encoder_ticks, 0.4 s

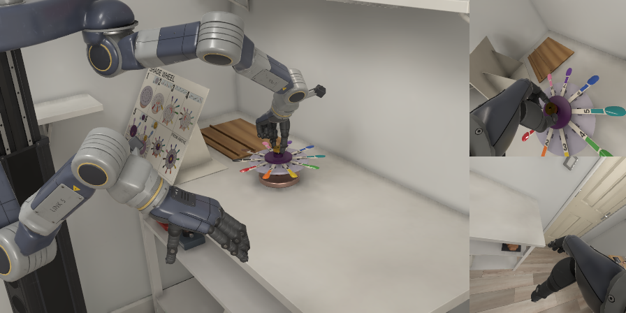R joints 2 42 -9 87 31 -92 -19, 568 -69 1009, 1 13 -99, 77 63 9, 96, tips 15 -12 123, 21 106 124, 4 106 125, -13 107 122, -28 104 102. L joints 10 96 125 79 30 53 -83, 301 559 903, 0 0 -100, 89 -46 0, 14, tips 18 -27 124, 15 -67 126, 7 -44 70, -10 -42 62, -22 -41 56. Torso joints 615. Base. Camera 1067 -600 1496, -57 71 -41, 80 60 -7
2072,2531,1941,3039,2404,1000,1829,96,15,-12,123,21,106,124,4,106,125,-13,107,122,-28,104,102,2158,3141,3474,2942,2388,2653,1109,14,18,-27,124,15,-67,126,7,-44,70,-10,-42,62,-22,-41,56,615,0,0,2048

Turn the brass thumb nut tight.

2072,2531,1941,3039,2404,1000,1829,96,15,-12,123,21,106,124,4,106,125,-13,107,122,-28,104,102,2158,3141,3474,2943,2388,2653,1109,0,13,-38,123,18,-54,123,7,-44,70,-10,-42,62,-22,-41,56,615,0,0,2048
